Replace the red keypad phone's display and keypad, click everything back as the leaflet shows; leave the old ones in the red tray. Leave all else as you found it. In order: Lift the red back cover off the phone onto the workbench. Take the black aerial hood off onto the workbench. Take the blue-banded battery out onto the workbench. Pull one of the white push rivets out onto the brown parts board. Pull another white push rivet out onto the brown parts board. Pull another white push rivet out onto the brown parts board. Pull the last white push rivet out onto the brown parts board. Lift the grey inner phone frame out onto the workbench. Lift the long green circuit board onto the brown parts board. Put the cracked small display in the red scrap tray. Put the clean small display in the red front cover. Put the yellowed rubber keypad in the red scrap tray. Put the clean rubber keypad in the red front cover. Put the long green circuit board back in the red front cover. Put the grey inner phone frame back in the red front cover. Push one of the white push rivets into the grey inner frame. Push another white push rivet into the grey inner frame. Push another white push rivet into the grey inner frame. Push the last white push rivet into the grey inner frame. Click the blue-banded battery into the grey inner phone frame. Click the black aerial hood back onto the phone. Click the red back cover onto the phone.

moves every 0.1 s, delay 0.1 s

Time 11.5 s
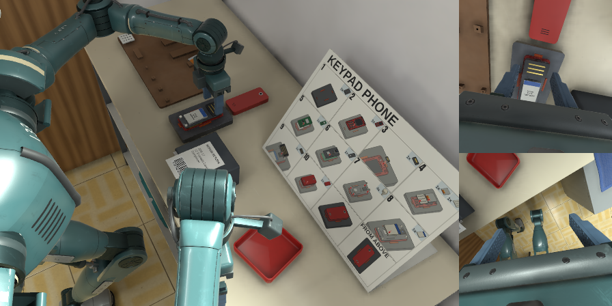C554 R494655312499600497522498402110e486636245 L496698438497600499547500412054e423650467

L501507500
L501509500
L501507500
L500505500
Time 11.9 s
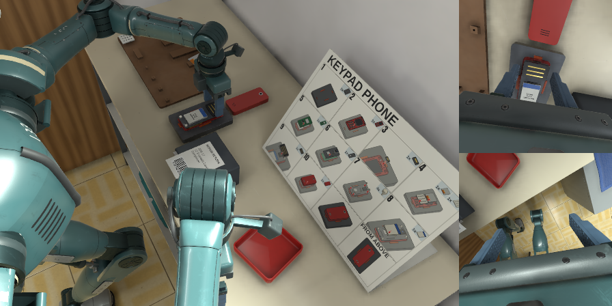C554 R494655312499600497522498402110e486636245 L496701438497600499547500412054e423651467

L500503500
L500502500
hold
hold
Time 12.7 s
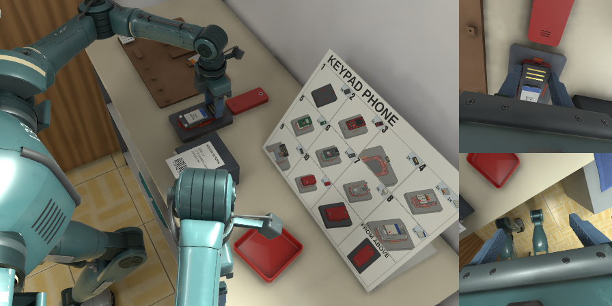C554 R494655312499600497522498402110e486636245 L496702438497600499547501412044e423652466

hold
L500498500
L500496499
L500493500
L500492500
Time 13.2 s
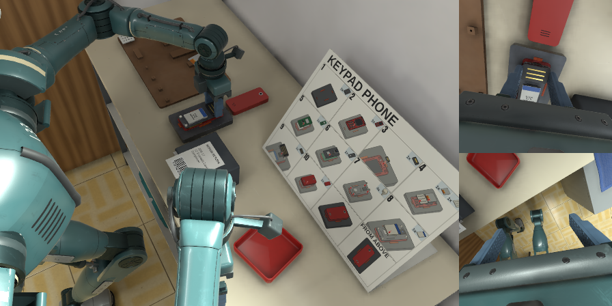C554 R494655312499600497522498402110e486636245 L496701438497600499547501412044e423651467

L500491500
L500491500
hold
hold
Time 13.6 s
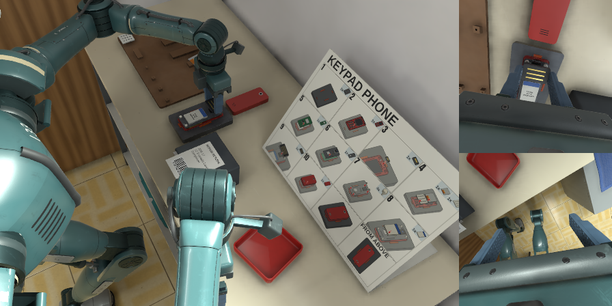C554 R494655312499600497522498402110e486636245 L496697438497600499547500412044e423650467

L500500500
hold
L500499499
L497495497
L492491494
L481492488
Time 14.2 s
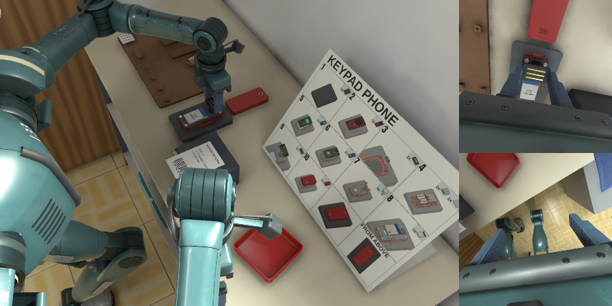C554 R494655312499600497522498402110e486636245 L495696437497600499547501412044e423650467

L472496481
L465499477
L461500475
L460503476e480497506
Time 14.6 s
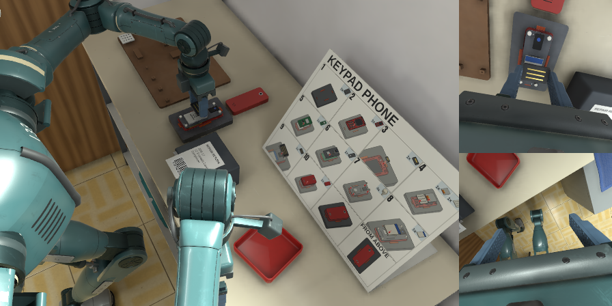C554 R494655312499600497522498402110e486636245 L481694428497600499547501412044e415649469

L463507477e483496505
L469513481
L476518485
L484523490
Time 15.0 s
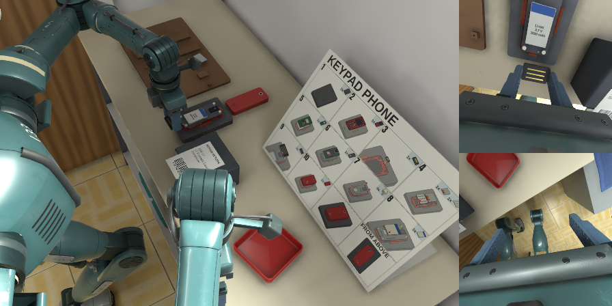C554 R494655312499600497522498402110e486636245 L467699419497600499547501412044e409649471

L491525494
L496522497
L498516499
L499508500
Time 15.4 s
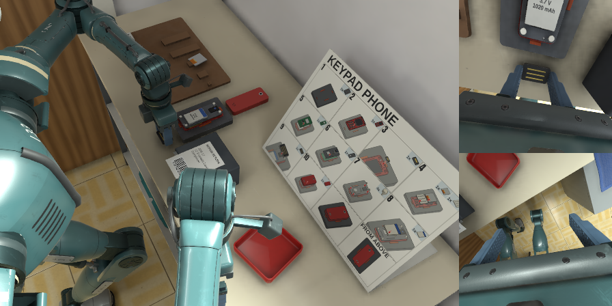C554 R494654312499600497522498402110e486636245 L465708418496600499547501412044e408652471

hold
hold
L501501500500500500514
L501501500500500500509
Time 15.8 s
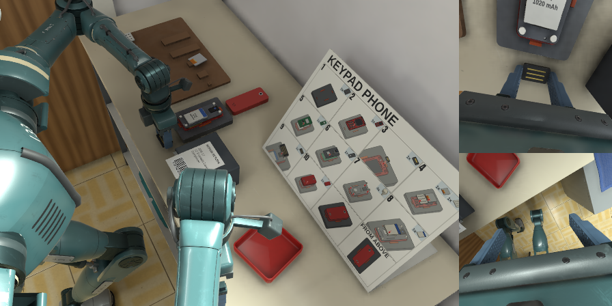C554 R494655312499600497522498402110e486636245 L464709418496600499547501412045e408652471

L500500500
hold
L500494500
L501484500
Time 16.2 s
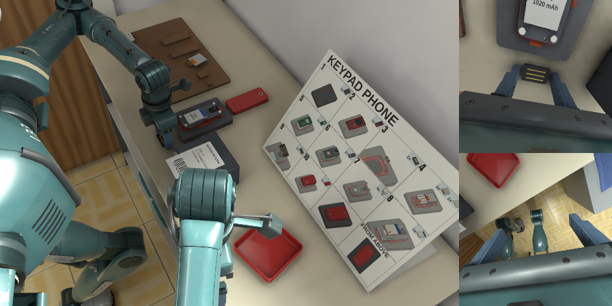C554 R494655312499600497522498402110e486636245 L464709418496600499547501412053e408652471

L505475502
L511471505
L519474512500500500490
L527483519
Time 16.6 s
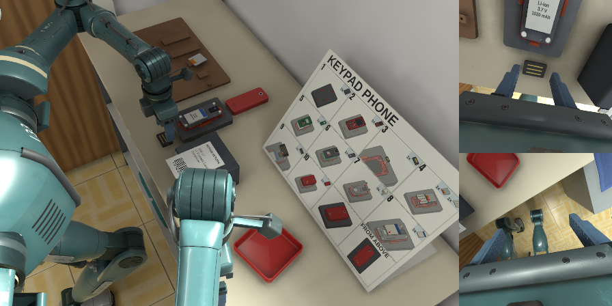C554 R494655312499600497522498402110e486636245 L469697420497600499547500412049e410649471

L533492524
L536498525
L529504522
L518511513
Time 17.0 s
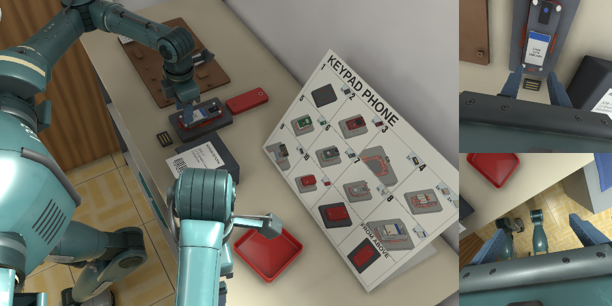C554 R494655312499600497522498402110e486636245 L482695429496600498547500412043e416650469

L508512506
L502507502
hold
hold
